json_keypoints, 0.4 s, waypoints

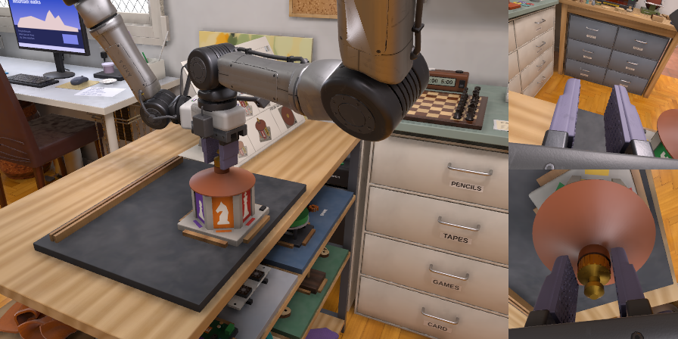R 296 132 160, 1 0 -100, -9 -100 0, 34. L 443 228 186, 37 -93 0, -93 -37 0, 26. Base. Camera -287 -407 513, 71 56 -43, 61 -79 -2
{"right": {"points": [295.7, 132.1, 280.1, 298.9, 158.5, 160.1, 293.9, 105.2, 160.2]}, "left": {"points": [398.4, 340.0, 186.0, 421.4, 220.0, 186.0, 464.0, 236.9, 186.0]}, "base": [0.0, 0.0, 0.000]}

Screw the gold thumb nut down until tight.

{"right": {"points": [295.5, 132.6, 280.5, 277.0, 151.2, 160.4, 314.8, 113.2, 160.7]}, "left": {"points": [398.2, 340.0, 186.0, 421.2, 220.1, 186.0, 463.8, 237.0, 185.9]}, "base": [0.0, 0.1, 0.000]}
